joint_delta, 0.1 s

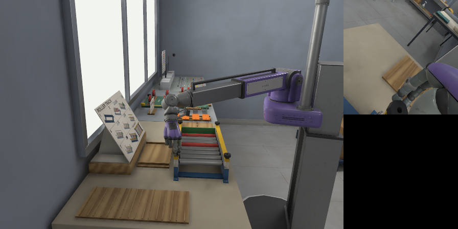R joints -44 85 275 36 -76 -77, 527 614 131, -2 -2 -100, -42 91 -1, 23, tips 14 28 122, 24 66 123, 6 67 122, -8 29 64, -17 31 56. Torso joints 700. Base. Camera 220 1639 633, 29 -91 -29, -95 -31 1

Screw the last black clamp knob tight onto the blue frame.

R480495447412676784485t501516495i499492498m500493498r500500499l501500501 B500500500
